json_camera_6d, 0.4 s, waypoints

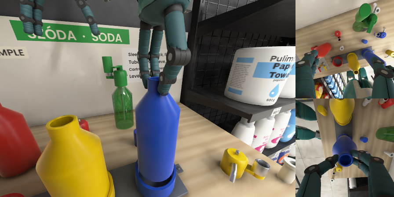R 17 -28 180, -1 92 38, -35 -36 87, 25, tips 0 -21 145, 12 20 146, -12 22 146. L -203 -170 255, -1 93 37, 100 0 1, 126, tips 0 75 145, 12 -74 147, -12 -74 147. Base. Camera 298, 0 -93 -37
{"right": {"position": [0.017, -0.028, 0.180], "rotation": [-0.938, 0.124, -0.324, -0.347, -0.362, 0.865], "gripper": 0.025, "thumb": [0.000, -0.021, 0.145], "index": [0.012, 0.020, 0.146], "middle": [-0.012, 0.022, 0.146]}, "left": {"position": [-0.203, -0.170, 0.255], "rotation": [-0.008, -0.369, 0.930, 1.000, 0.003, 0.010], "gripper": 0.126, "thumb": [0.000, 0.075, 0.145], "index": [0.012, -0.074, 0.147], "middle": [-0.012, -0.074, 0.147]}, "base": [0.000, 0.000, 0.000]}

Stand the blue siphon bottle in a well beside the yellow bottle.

{"right": {"position": [0.017, 0.000, 0.192], "rotation": [-0.935, 0.125, -0.333, -0.355, -0.357, 0.864], "gripper": 0.011, "thumb": [0.000, 0.002, 0.134], "index": [0.012, 0.003, 0.140], "middle": [-0.012, 0.003, 0.139]}, "left": {"position": [-0.202, -0.170, 0.254], "rotation": [-0.010, -0.372, 0.928, 1.000, -0.004, 0.009], "gripper": 0.126, "thumb": [0.000, 0.075, 0.145], "index": [0.012, -0.074, 0.147], "middle": [-0.012, -0.074, 0.147]}, "base": [0.000, 0.000, 0.000]}
